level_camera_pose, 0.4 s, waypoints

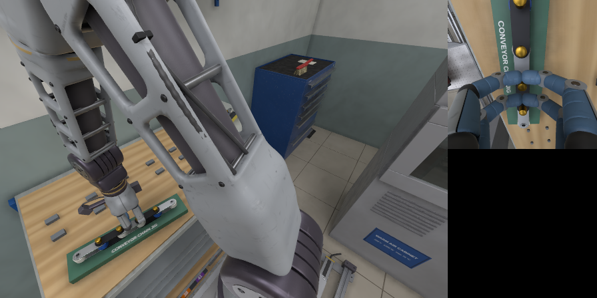R -276 522 288, 0 100 0, -61 0 79, 0, tips 18 -7 131, 18 6 131, -18 6 131, -18 -7 131. Base. Camera 604, 0 65 76, 100 0 0
R431631322500600500439500579000t500500500i500500500m500500500r500500500 B500500500

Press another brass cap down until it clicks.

R425634318500600500439500579000t500519485i500473476m500472475r500529475
